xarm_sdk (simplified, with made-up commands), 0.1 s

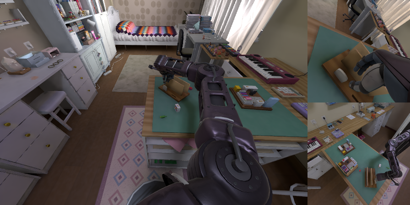R 543 -501 112, -3 0 -100, 27 -96 -1, 21, tips 13 22 105, 20 56 105, 6 56 105, -8 34 55, -18 33 50. Base. Head -38 46. Camera 114 -53 537, 55 -43 -72, -62 -79 0
arm.set_servo_cartesian([542.5, -501.3, 112.1, -179.7, 1.8, 15.9])
arm.set_gripper_position(226)
arm.move_thumb(12.9, 22.2, 104.7)
arm.move_index(19.9, 56.5, 105.3)
arm.move_middle(5.6, 55.9, 105.5)
arm.move_ring(-8.3, 34.2, 55.3)
arm.move_little(-18.2, 33.1, 50.2)
base.move(0.0, 0.0, 0.0)
head.move(-38.1, 46.0)

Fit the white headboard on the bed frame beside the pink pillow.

arm.set_servo_cartesian([553.4, -508.9, 106.7, -180.0, 0.9, 7.4])
arm.set_gripper_position(229)
arm.move_thumb(12.7, 22.3, 104.7)
arm.move_index(19.8, 56.3, 105.7)
arm.move_middle(5.6, 56.1, 105.5)
arm.move_ring(-8.4, 34.3, 54.8)
arm.move_little(-18.0, 32.7, 49.8)
base.move(-0.1, 0.0, 0.0)
